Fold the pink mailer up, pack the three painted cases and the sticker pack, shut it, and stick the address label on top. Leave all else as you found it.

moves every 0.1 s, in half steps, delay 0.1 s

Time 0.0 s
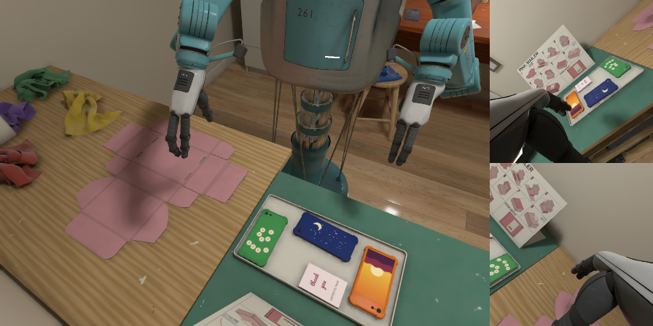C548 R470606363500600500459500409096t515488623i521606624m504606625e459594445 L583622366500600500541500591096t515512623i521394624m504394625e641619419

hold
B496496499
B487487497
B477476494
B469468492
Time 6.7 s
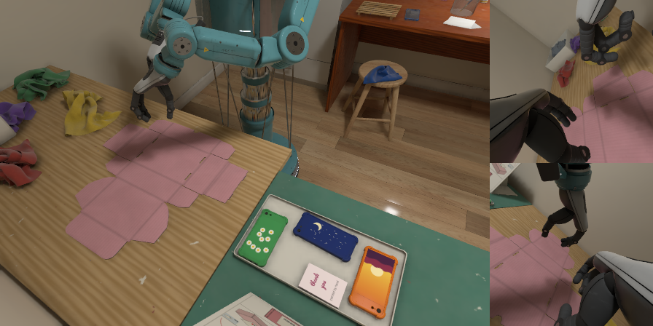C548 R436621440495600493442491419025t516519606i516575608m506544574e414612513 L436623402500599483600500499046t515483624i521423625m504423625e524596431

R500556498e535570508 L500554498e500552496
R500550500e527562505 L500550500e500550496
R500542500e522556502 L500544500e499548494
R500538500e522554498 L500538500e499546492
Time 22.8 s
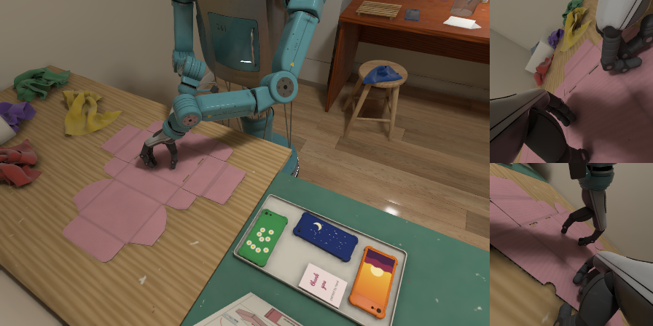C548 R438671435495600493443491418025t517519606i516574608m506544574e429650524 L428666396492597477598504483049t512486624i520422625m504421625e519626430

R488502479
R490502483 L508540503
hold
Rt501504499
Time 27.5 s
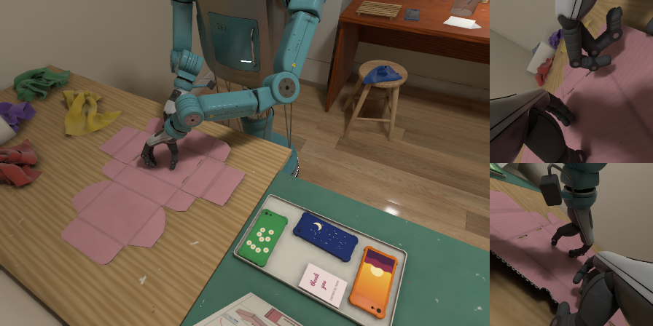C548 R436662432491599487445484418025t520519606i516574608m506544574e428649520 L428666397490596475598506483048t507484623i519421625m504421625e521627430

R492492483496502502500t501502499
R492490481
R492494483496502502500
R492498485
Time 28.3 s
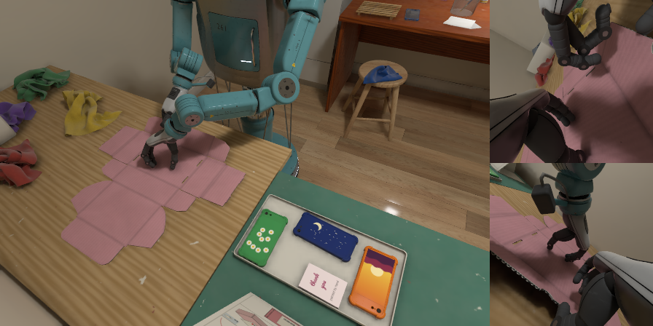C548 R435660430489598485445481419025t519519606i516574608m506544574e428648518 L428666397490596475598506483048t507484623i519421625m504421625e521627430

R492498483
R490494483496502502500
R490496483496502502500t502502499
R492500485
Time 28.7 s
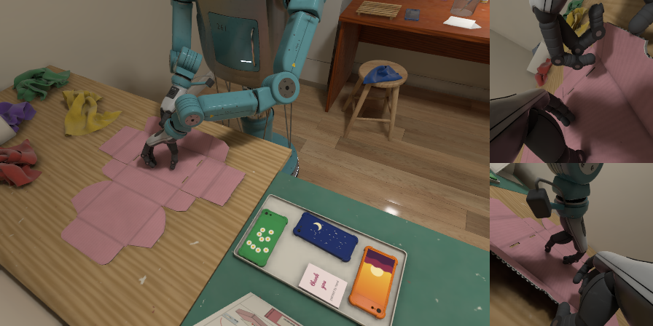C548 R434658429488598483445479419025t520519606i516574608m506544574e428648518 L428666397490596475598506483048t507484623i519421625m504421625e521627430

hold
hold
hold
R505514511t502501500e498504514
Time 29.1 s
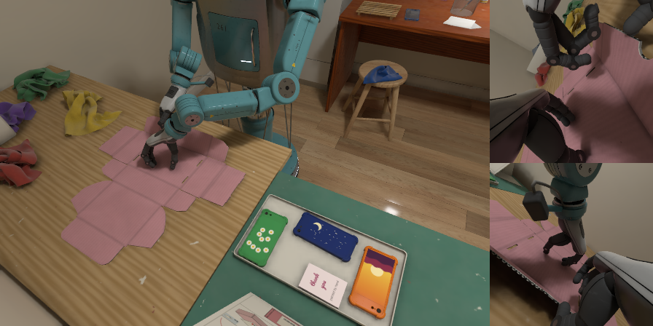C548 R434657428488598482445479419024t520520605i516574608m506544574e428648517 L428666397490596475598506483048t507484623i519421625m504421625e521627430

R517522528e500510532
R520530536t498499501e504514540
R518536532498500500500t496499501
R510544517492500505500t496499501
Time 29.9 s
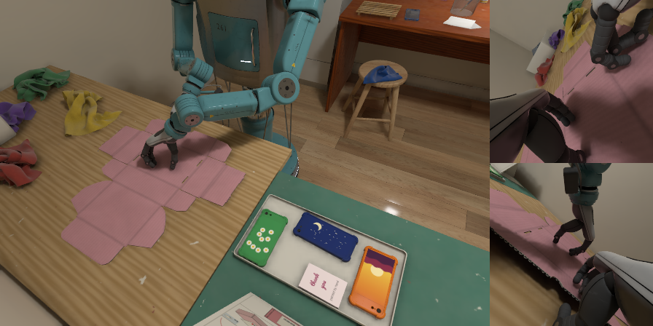C548 R437668433483595474446469422025t517519606i516574608m506544574e428651529 L428666397490596475598505483048t507484623i519421625m504421625e521627430

R476456462
R472450465e481484460
R462456464e473480459
R450470463508500495500e455472455
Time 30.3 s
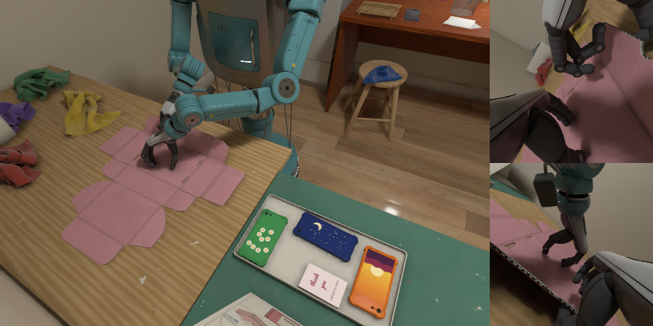C548 R432660425483595474446469421026t517518607i516574608m506544574e426648521 L428666397490596475598506483048t507484623i519421625m504421625e521627430

R440484464515500490500e438460451
R432500465523500485500t499502499e436454453
R432512469526500483500e451456457
R437522473530500481500t499502498e457454460
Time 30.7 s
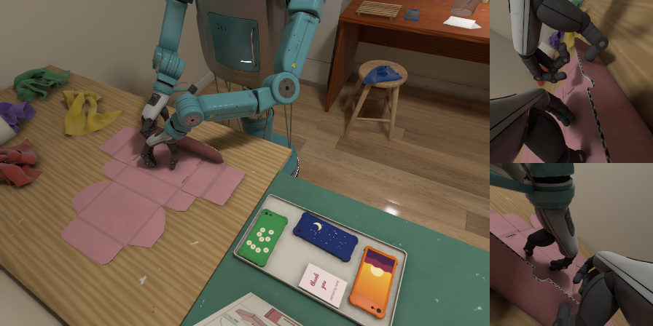C548 R420658419490599486445483418026t518518607i516574608m506544574e415641511 L428666397490596475598505483048t508484623i519421625m504421625e521627430

R443524478526500483500e464460468
R470504499504502496500t498503499e476488503
R503484526481500512500e494524541
R521480546470500521500e503540566
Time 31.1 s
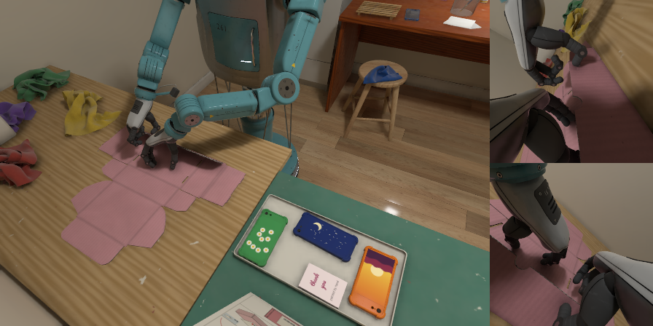C548 R413659418497600495444494418025t517520606i516574608m506544574e408634506 L428666397491597476598505483048t508484623i519421625m504421625e521627430

R526484553470500521500
R524468554477500515500t500501500
R517452548487500508500
R507466527494500505500
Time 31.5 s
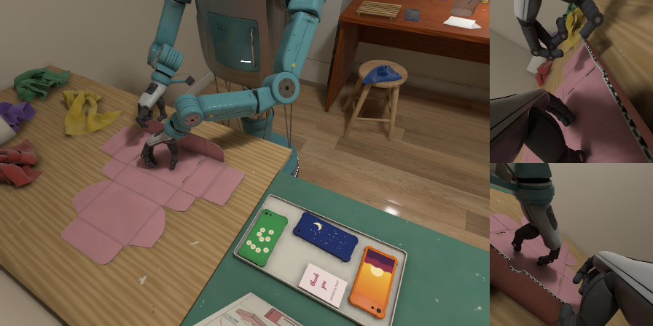C548 R418651429484596475446471421024t516521606i516574608m506544574e408641519 L428666397490596476598505483048t508484623i519421625m504421625e521627430

R501490508t500499501
hold
hold
hold
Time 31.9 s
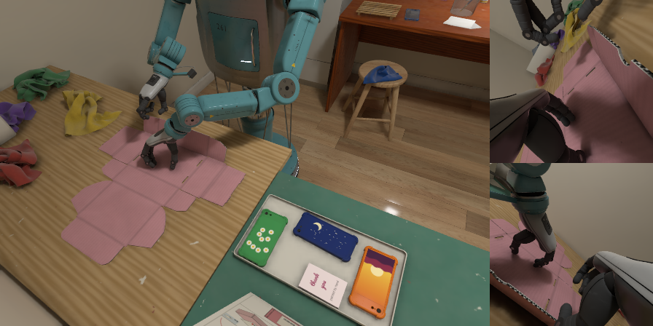C548 R419648432482595474447469421024t516520607i516574608m506544574e407641521 L428666397490596476598505483048t508484623i519421625m504421625e521627430

R460488500508498495500 L502516498509502489500i501500500
R424476500515496490500 L494490497510502485500t508503501i501498500m500498500
R416482483517496488500 L483482528507506489500t505507501i502496501m500494501
R429494462517496490500 L479480567502512498500t502508500i502493500m500492500
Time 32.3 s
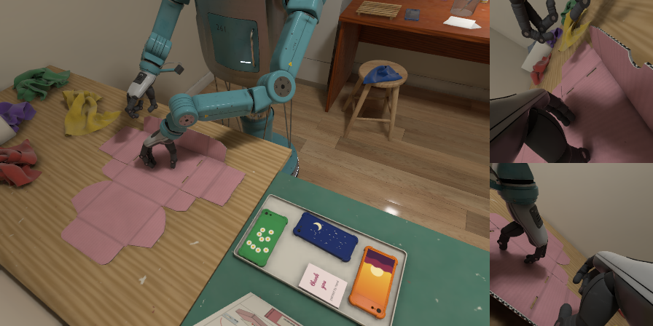C548 R408645431487597481447477419024t516520607i516574608m506544574e403639521 L427665397497598480598500482051t514486624i520420625m504420625e518625429

R441506440517496490500e480460450 L479486587500514500500t500507500i501494500m500494500
R445516424517496490500 L479492581500512500500
R447522417515496490500 L486498552t500502500
R451522417515496490500
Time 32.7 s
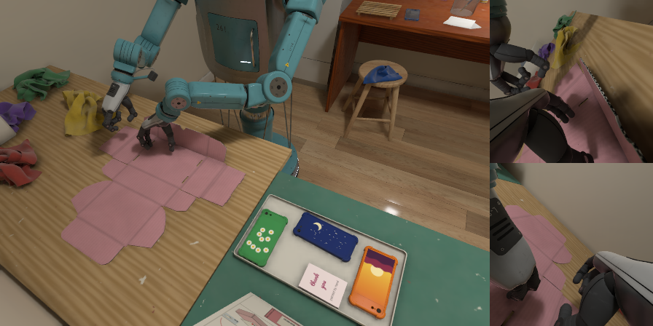C548 R396647418495600493448492415024t516520607i516574608m506544574e398631511 L423662414495598480596500473065t515493624i521413625m504413625e516627432

R451522417515496490500
R453520423513496492500
R470514451508496495500
hold
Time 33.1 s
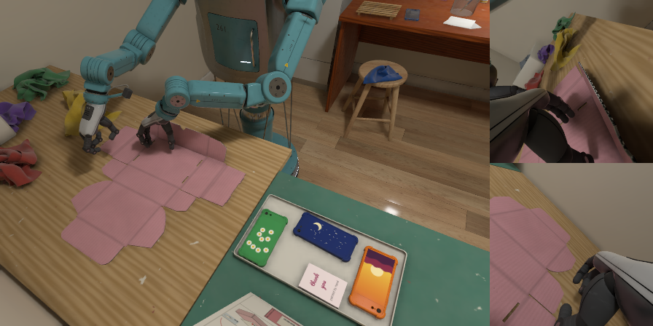C548 R386651402503600505451505413024t516520607i516574608m506544574e401618494 L423662415495598480596500473066t515494624i521413625m504413625e516627433

R498504498 L500500502
hold
hold
hold
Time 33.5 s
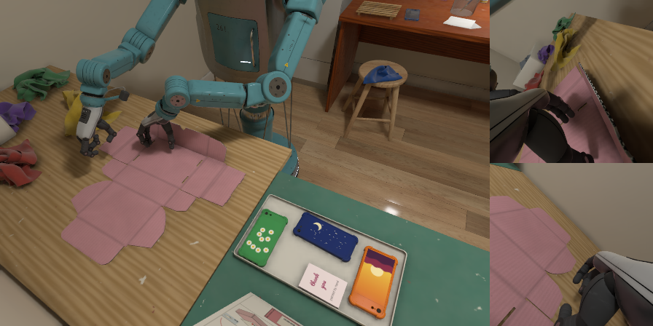C548 R385651401503600505451505413024t516520607i516574608m506544574e402616492 L423662415495598480596500473066t515494624i521413625m504413625e516627433

hold
R500500502
R500500504
hold
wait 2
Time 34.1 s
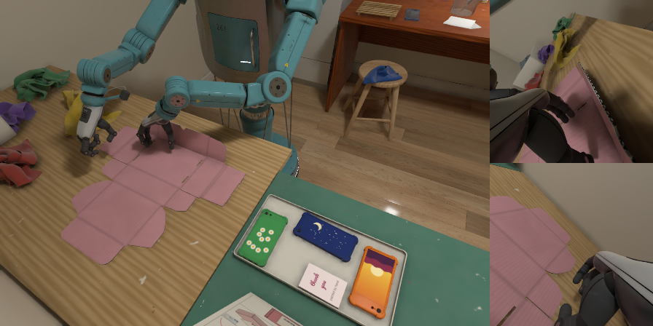C548 R386651402503600504451505413024t516520607i516574608m506544574e402616492 L423662415495598480596500473066t515494624i521413625m504413625e516627433

R500500502 L500500502500502500500
R499500506500502500500 L498500504 B501500502
R495502513 L497500510500502500500 B503499505
R492502519500504500500 L494502515500502500500 B505499507
R491502527 L492502521500504500500 B507498510
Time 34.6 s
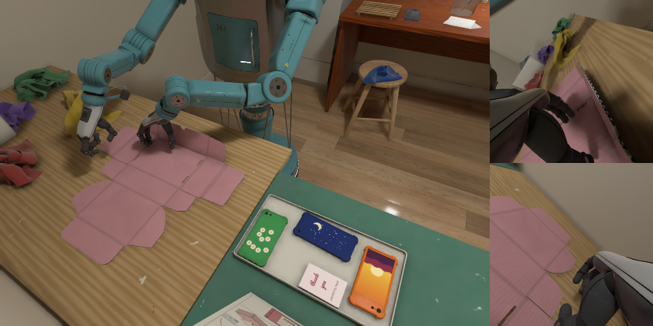C548 R386651402502600504451505413024t516520607i516574608m506544574e401617492 L423662415495598480596500473066t515494624i521413625m504413625e516627433

R490500533500504500500 L493502525500506500500 B508498512
R488502538502506500500 L491502531500506500500 B509498514
R487500542502508500500 L490500535500506500500 B510498516
R485500548500508500500 L488500538500508500500 B511497518
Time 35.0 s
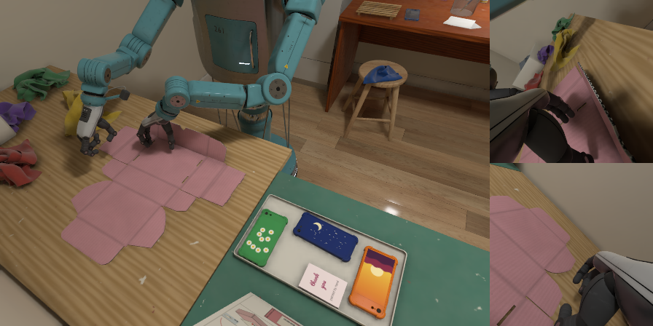C548 R385651402502600504451505413024t516520607i516574608m506544574e397621492 L423662415495598480596500473066t515494624i521413625m504413625e516628432

R484502552500508500500 L487500542500508500500 B512497519
R482502556502508500500 L487500544500508500500 B514497520
R482500558502508500500 L487500546502510500500 B514497521
R482500558500510500500e473512549 L485502548502510500500 B514496522
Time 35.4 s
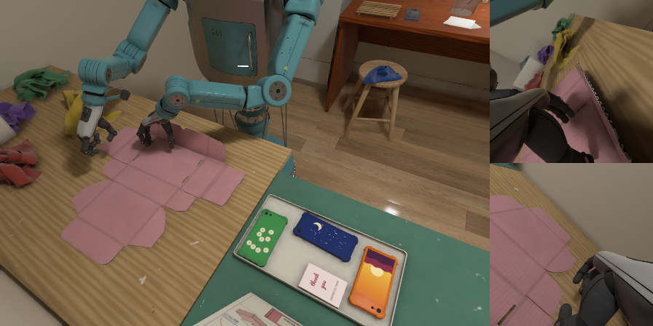C548 R385651403502600504451505413024t516520607i516574608m506544574e391626491 L423662415495598480596500473066t515494624i521413625m504413625e516629431

R481500561500510498500 L485500550500510500500 B515496523
R481502563502508498500 L485500550500510500500 B515496523
R483502560502508500500 L485502548500508500500 B515497523
R483500560500510500500 L485500548500508500500 B514497522
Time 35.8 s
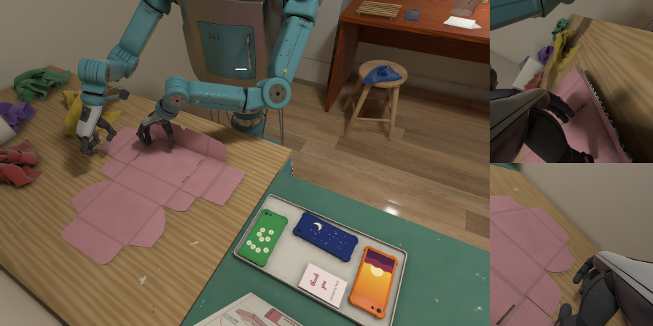C548 R385651403503600504451505413024t516520607i516574608m506544574e383629489 L423662415495598480596500472066t515494624i521413625m504413625e515631430

R480500559500510500500 L487500548500510500500 B514497521
R482500554502508500500 L487500546500510500500 B513497521
R483500550502508500500 L487500542500508500500 B512497520
R487500548502508500500 L490500537502506500500 B512497518
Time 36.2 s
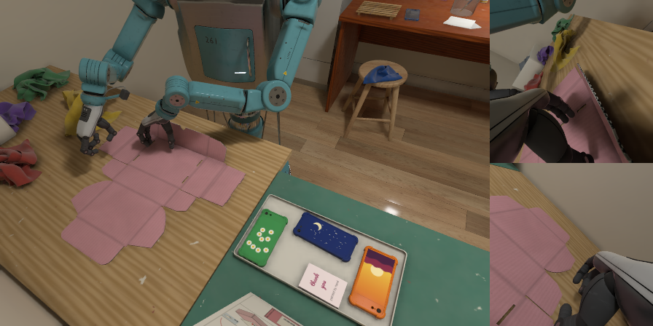C548 R385651403503600504451505413024t516520607i516574608m506544574e377631487 L423662415495598480596500472066t515494624i521413625m504413625e515632429

R487500546502506500500 L490500535502506500500 B511497516
R488502538500506500500 L491500529500506500500 B509498514
R489502531 L493500525500506500500 B507498512
R493500525500504500500 L494500521500504500500 B506498509
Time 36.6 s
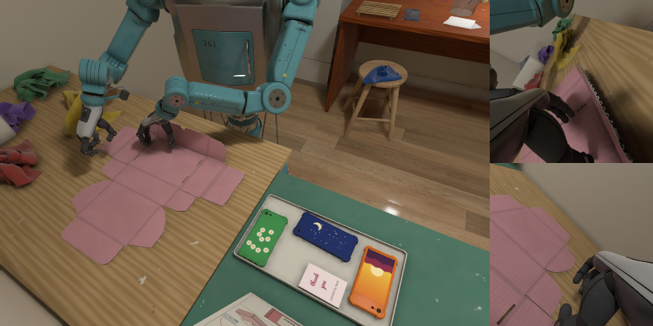C548 R385651403503600504451505413024t516520607i516574608m506544574e373631485 L423662415495598481596500473066t515494624i521413625m504413625e515633429

R494500519 L494502515 B505499507
R495500513502502500500 L497500510500502500500 B503500505
hold
L500500502
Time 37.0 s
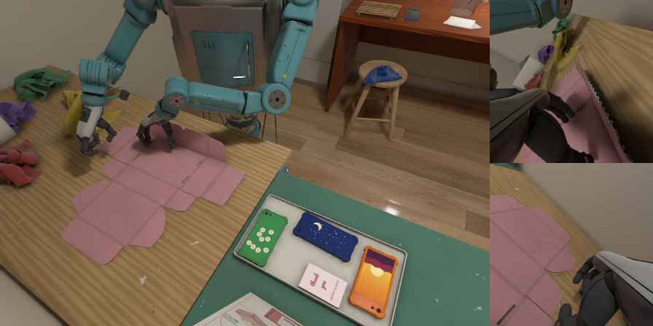C548 R385651402503600505451505413024t516520607i516574608m506544574e371631484 L423662415495598481596500473066t515494624i521413625m504413625e515633428

R498500500
hold
R500500500
hold
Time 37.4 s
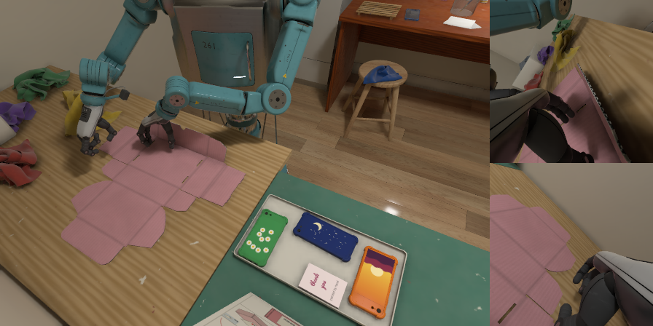C548 R385651403503600505451506413024t516520607i516574608m506544574e371631484 L423662416495598481596500473066t515494624i521413625m504413625e515633428

hold
R485508459 L488504501490500503500e501496494
R471516419502500500500 L480508502481500506500t500502500i500498500m500498500e501490488
R465518399 L484518500486500504500e504488483
R465518399502500498500 L496526498m500498500e508490483
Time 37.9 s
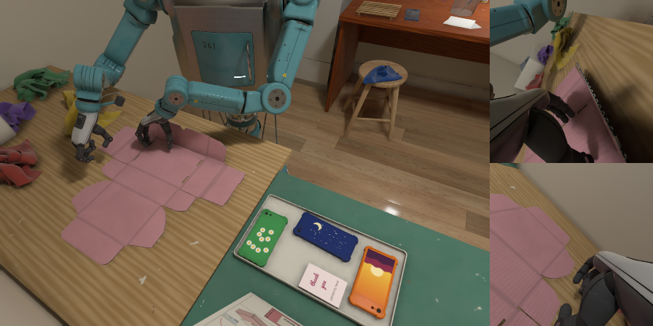C548 R382653395503600506451507413024t516520607i516574608m506544574e373630478 L421663416493596474596500473066t515494624i521413625m504413625e515632427

R465518401 L500528500e510490483
R465518401 L502528500e508490485
R465520401500500500500 L504528498i501498500e505494493
R468524409 L504528498i502496500e502500500
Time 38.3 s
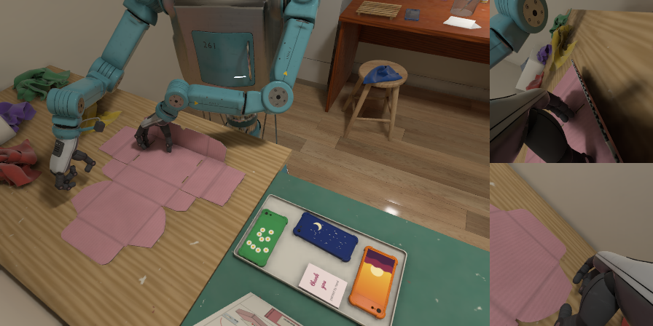C548 R375657374504600508451509413024t516520607i516574608m506544574e378625462 L419666416490595472596502473069t515496624i520414625m504411625e517630423

R482540444
R494556483 Lt501499500i503495500
R500554504
R503542510 Lt502499500i504494501
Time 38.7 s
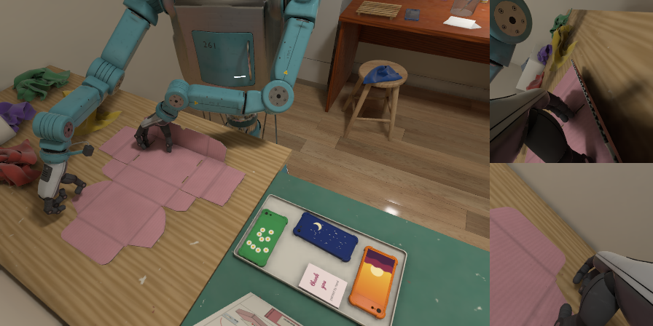C548 R371665362505600508451509413024t516520607i516574608m506544574e384621451 L419666416490595472596502473069t514496624i519414625m504411625e517629423

R510524517 Lt502499501i504493501
R515510527
R510502519 Li504492500
hold
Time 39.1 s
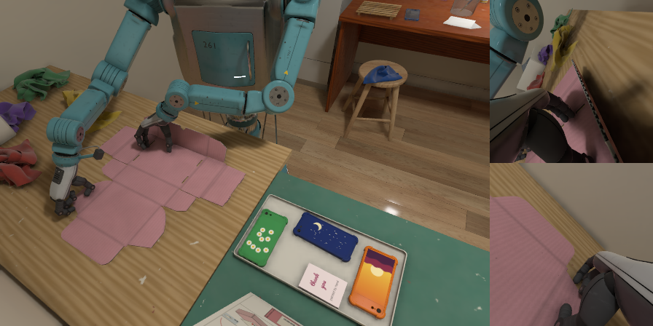C548 R373670366504600507451508413026t516520607i516577608m506544574e384626456 L419666416490595472596502473068t515496624i520414626m504411625e517629423

Ri501494499 Li504491500
Ri501493499 Lt501499500i504490500
R500502502i501492498
R500488504496500502500i501491498 L506532499i504489499
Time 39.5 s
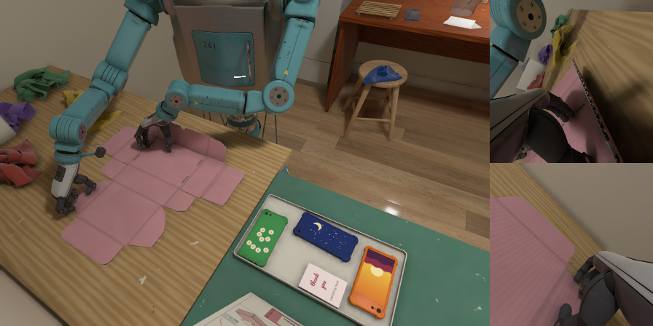C548 R373670366504600507451508413027t516520607i516580609m506544574e383626457 L419665416490595472596503473068t515495625i521413626m504411625e517629423

R503474506489500505500i501490497 L506534499e504498498
R503468510487500508500i502489497 L506534499t501500500i504489499e504498496
R505468509487500508500 Li504489499
R507468511487500508500i502488496 Lt501501500
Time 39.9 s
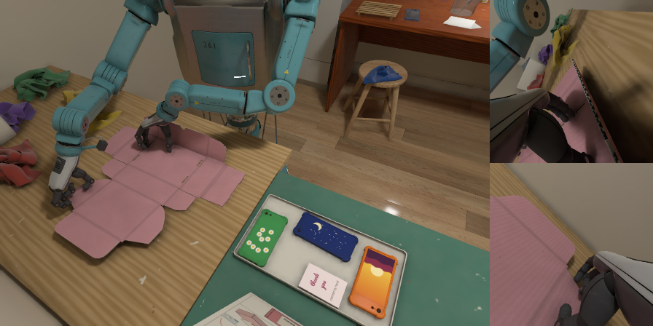C548 R373664367499600499450498413027t516520607i516579609m506544574e381627460 L420666416490595472596503473068t515495624i521412626m504411625e518628421

R510468515487500508500i502487496 Li504489499
R512470519489500505500i502487496
R512472521489498505500i502486496 Li504488498
R515476523489498507500 Lt501502500
